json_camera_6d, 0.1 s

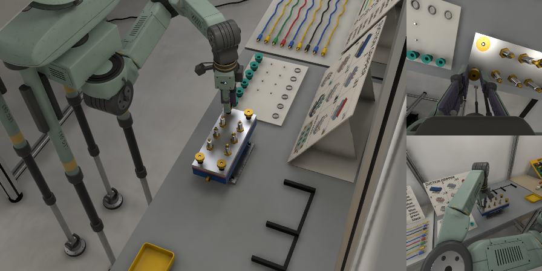R 72 -94 1480, 8 65 75, -16 75 -64, 23. Base. Camera 2029, -8 -65 -75
{"arm": {"position": [0.072, -0.094, 1.480], "rotation": [0.983, 0.074, -0.167, -0.165, 0.753, -0.637], "gripper": 0.023}, "base": [0.000, 0.000, 0.000]}

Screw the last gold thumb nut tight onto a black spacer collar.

{"arm": {"position": [0.071, -0.094, 1.479], "rotation": [0.821, 0.385, -0.421, -0.565, 0.651, -0.507], "gripper": 0.009}, "base": [0.000, 0.000, 0.000]}
